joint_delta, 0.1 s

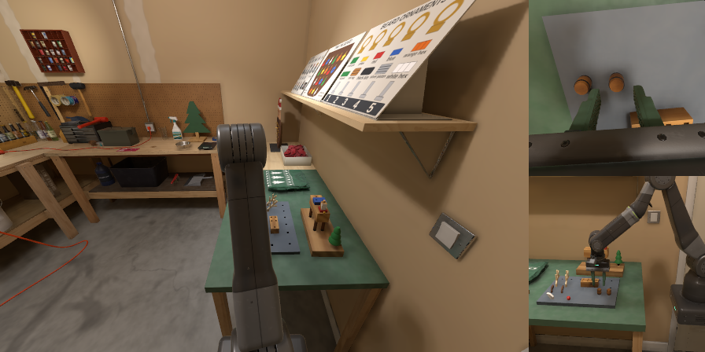R joints -10 39 89 0 51 100, 550 22 82, 0 0 -100, 100 1 0, 40. Torso joints 483. Base. Camera -77 -1 693, 88 -2 -47, -2 -100 0

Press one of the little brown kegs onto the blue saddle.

R502507501506492494500
